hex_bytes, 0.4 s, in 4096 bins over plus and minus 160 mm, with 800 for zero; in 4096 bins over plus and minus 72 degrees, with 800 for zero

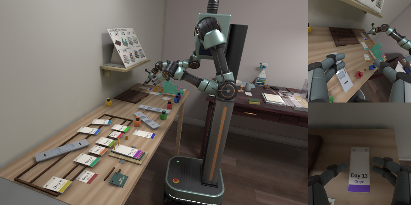R -59 573 1821, -53 83 14, 27 0 96, 56, tips 0 -37 135, 12 36 136, -12 36 136. L 57 364 1277, -21 50 84, 76 -45 46, 67, tips 0 43 142, 12 -41 143, -12 -41 143. Base. Camera 615, 2 39 92, 100 -5 0

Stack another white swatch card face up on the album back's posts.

7C67FB85C7D58058468DF8008008008008008008008008008007FB7FE800800800782800800800800800800800800800800800800
